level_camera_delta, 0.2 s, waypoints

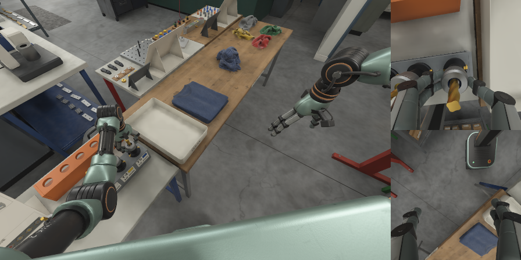R 337 456 327, 0 100 0, -99 0 -16, 126, tips 0 -75 146, 12 74 147, -12 74 147. L -323 705 402, 0 100 0, 72 0 69, 41, tips 0 28 145, 12 -29 146, -12 -30 146. Base. Camera 875, 0 82 57, 100 0 0

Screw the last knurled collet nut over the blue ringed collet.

R500500500500500500500i500500500m500500500 L500502499500559500485t500479493i500518495m500519495 B500500500
